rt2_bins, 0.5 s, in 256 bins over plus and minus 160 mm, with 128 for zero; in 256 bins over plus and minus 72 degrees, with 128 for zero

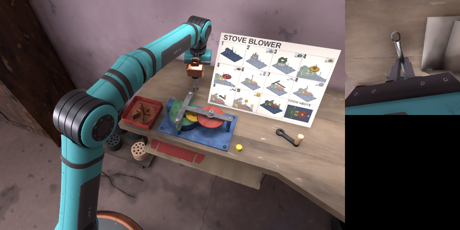R 900 73 881, 0 0 -100, 47 -88 0, 12. Camera 235 -382 1583, 45 44 -77, 63 -78 -7

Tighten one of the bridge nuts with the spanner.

0 55 127 161 128 128 217 255
